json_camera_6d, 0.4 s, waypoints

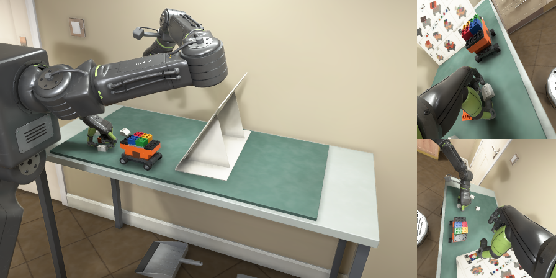R -177 -189 1147, -4 89 45, -59 -39 71, 25, tips 17 19 107, 16 75 107, 7 43 74, -10 40 66, -22 39 59. L -411 36 1384, -4 89 45, -99 -8 7, 25, tips 16 -19 107, 16 -75 108, 6 -44 74, -10 -40 66, -22 -39 60. Base. Camera 693, 4 -89 -45
{"right": {"position": [-0.177, -0.189, 1.147], "rotation": [-0.809, 0.238, -0.538, -0.587, -0.385, 0.712], "gripper": 0.025, "thumb": [0.017, 0.019, 0.107], "index": [0.016, 0.075, 0.107], "middle": [0.007, 0.043, 0.074], "ring": [-0.010, 0.040, 0.066], "little": [-0.022, 0.039, 0.059]}, "left": {"position": [-0.411, 0.036, 1.384], "rotation": [-0.100, 0.447, -0.889, -0.994, -0.083, 0.070], "gripper": 0.025, "thumb": [0.016, -0.019, 0.107], "index": [0.016, -0.075, 0.108], "middle": [0.006, -0.044, 0.074], "ring": [-0.010, -0.040, 0.066], "little": [-0.022, -0.039, 0.060]}, "base": [0.000, 0.000, 0.000]}

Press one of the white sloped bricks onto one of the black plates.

{"right": {"position": [-0.177, -0.189, 1.147], "rotation": [-0.809, 0.237, -0.538, -0.586, -0.385, 0.713], "gripper": 0.025, "thumb": [0.016, 0.019, 0.107], "index": [0.016, 0.075, 0.107], "middle": [0.007, 0.044, 0.073], "ring": [-0.010, 0.040, 0.066], "little": [-0.022, 0.039, 0.059]}, "left": {"position": [-0.411, 0.035, 1.384], "rotation": [-0.100, 0.447, -0.889, -0.994, -0.083, 0.070], "gripper": 0.013, "thumb": [0.017, -0.029, 0.107], "index": [0.017, -0.068, 0.108], "middle": [0.006, -0.044, 0.074], "ring": [-0.010, -0.040, 0.066], "little": [-0.021, -0.039, 0.059]}, "base": [0.000, 0.000, 0.000]}
